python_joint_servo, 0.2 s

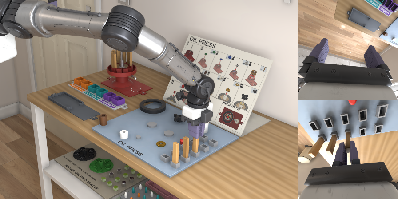R joints 42 100 -89 76 113 -48 -101, 216 -765 101, 0 0 -100, 94 -35 0, 12. L joints 98 14 -81 113 101 -97 94, 378 -30 387, 0 0 -100, -12 -99 0, 94. Torso joints 461. Base. Camera -989 -1202 837, 80 41 -44, 46 -89 1
right.servo_j([0.726, 1.738, -1.546, 1.334, 1.974, -0.837, -1.768])
right.gripper.move(0.012)
left.servo_j([1.713, 0.236, -1.418, 1.968, 1.770, -1.691, 1.635])
left.gripper.move(0.094)
torso.move(0.461)
base.move(0.000, 0.000, 0.000)

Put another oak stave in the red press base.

right.gripper.move(0.000)
